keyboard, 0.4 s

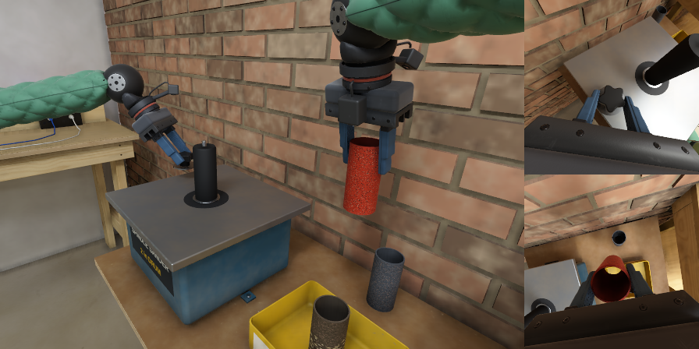R 167 147 452, 20 97 17, 66 0 -75, 52. L -188 233 706, 61 78 -9, -13 0 -99, 43. Base. Camera 460, 1 36 93, 100 -3 0

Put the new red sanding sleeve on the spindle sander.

R> a77 r37 w40 i2 l2 x2 L> x9
